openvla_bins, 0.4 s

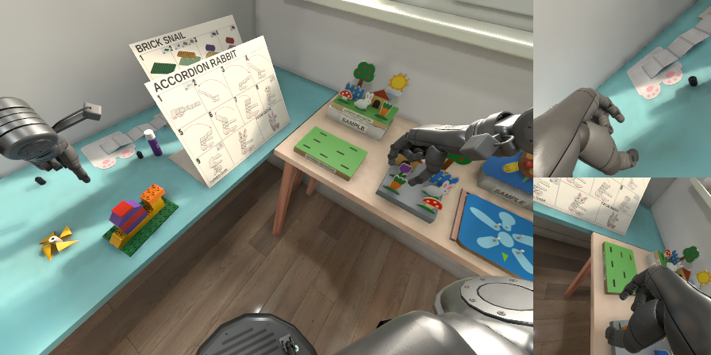R 295 -16 467, -6 63 78, -39 -73 56, 28, tips 15 17 124, 15 76 125, 6 44 74, -10 40 66, -21 39 60. L -452 -16 524, -5 62 78, 75 54 -39, 28, tips 15 -17 124, 15 -77 126, 6 -43 74, -10 -41 65, -22 -40 59. Base. Camera 1272, 6 -62 -78

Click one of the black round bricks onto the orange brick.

128 128 128 128 128 128 75 128 128 128 128 128 128 128 128 128 128 128 128 128 128 128 56 120 142 126 142 148 73 128 128 128 128 128 128 128 128 128 128 129 128 129 129 128 128 128 128
